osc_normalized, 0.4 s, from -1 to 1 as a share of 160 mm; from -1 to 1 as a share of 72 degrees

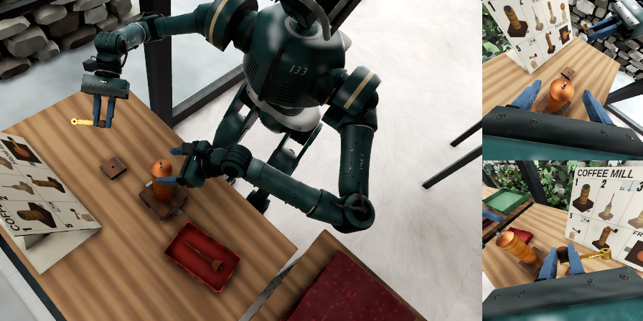R 505 -272 1003, 68 49 -55, 59 -81 1, 20. L 482 -54 1003, 29 -73 -62, -92 -38 1, 80. Base. Camera 769 242 1754, -49 -19 -85, -60 78 17

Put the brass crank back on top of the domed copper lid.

[-0.103, 0.318, 0.097, 0.079, -0.051, 0.110, 1.00, 0.078, 0.423, 0.110, -0.020, -0.012, 0.142, -0.46, 0.000, 0.000, 0.000]
